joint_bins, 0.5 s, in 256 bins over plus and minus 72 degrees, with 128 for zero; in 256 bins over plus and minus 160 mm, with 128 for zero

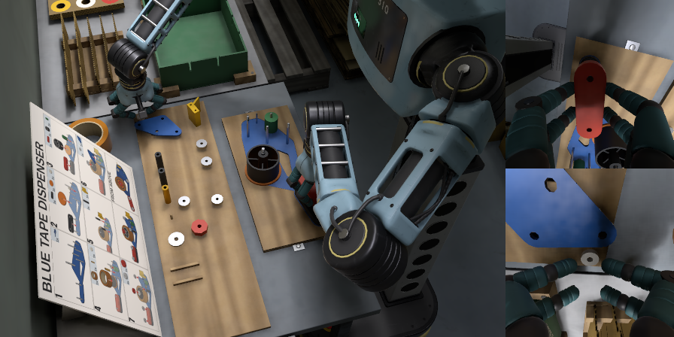R joints 73 31 -110 58 -101 64 -149, 553 -306 13, 2 -24 -97, 100 9 0, 24, tips 19 -20 109, 19 20 109, -19 20 109, -19 -20 109. L joints 62 38 -107 135 -130 83 116, 227 85 78, 0 0 -100, 98 22 0, 30, tips 18 23 130, 19 -23 131, -19 -23 131, -19 23 131. Torso joints 832. Base. Camera 525 728 1063, -15 -59 -79, -97 26 -1

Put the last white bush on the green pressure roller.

127 127 128 127 128 127 128 55 128 128 128 128 128 128 128 128 128 128 128 128 126 127 126 125 125 126 127 34 128 128 128 128 128 128 128 128 128 128 128 128 128 128 128 128
